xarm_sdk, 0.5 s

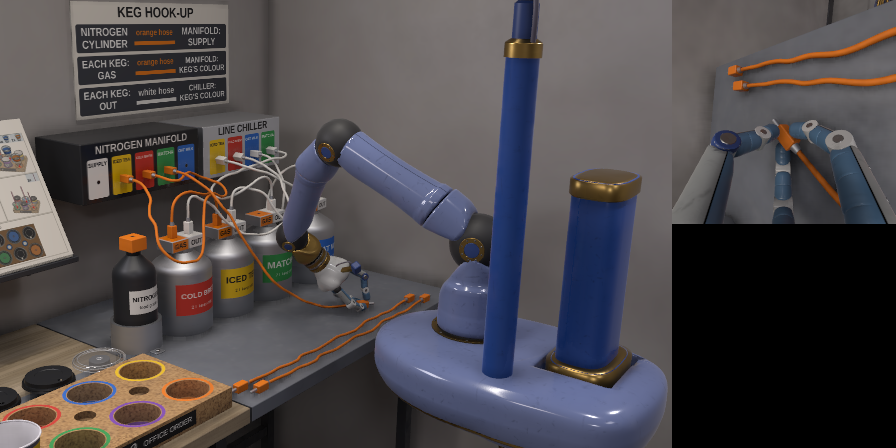R 452 -200 18, -38 -60 -71, 37 60 -71, 15, tips 0 -15 146, 15 7 146, -14 7 146. Base. Camera -568 1346 702, 56 -79 -26, -81 -58 2
arm.set_servo_cartesian([451.9, -199.5, 17.5, -134.9, -0.1, 147.9])
arm.set_gripper_position(90)
arm.move_thumb(0.0, -14.5, 145.6)
arm.move_index(14.6, 7.0, 146.2)
arm.move_middle(-14.3, 6.7, 146.3)
base.move(0.0, 0.0, 0.0)

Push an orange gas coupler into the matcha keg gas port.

arm.set_servo_cartesian([452.0, -199.4, 33.2, -134.9, -0.1, 147.9])
arm.set_gripper_position(0)
arm.move_thumb(0.0, -3.7, 141.2)
arm.move_index(-1.2, -0.6, 137.9)
arm.move_middle(1.6, -0.9, 138.0)
base.move(0.2, 0.0, 0.0)
